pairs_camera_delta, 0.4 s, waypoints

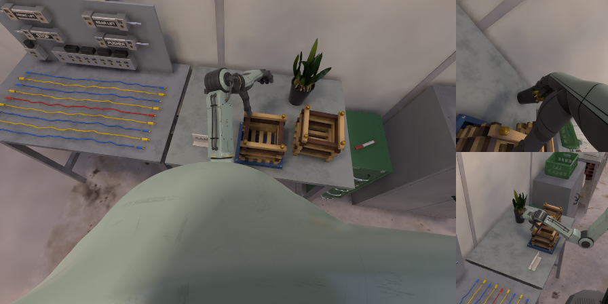R 118 -224 857, 49 44 75, 40 -88 26, 115, tips 20 -23 142, 27 134 144, 6 135 144, -16 136 140. Base. Camera 878, 0 -44 -90

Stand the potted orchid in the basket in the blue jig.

position x=+63 y=-69 z=+22 rotation rx=-4.0 ry=+6.4 rz=-18.8 thumb thumb_x=+0 thumb_y=+9 thumb_z=+3 index index_x=+0 index_y=-5 index_z=+2 middle middle_x=-1 middle_y=-2 middle_z=+1 ring ring_x=+0 ring_y=+0 ring_z=+0 | base forward=+0 left=+0 turn_left=+0.0
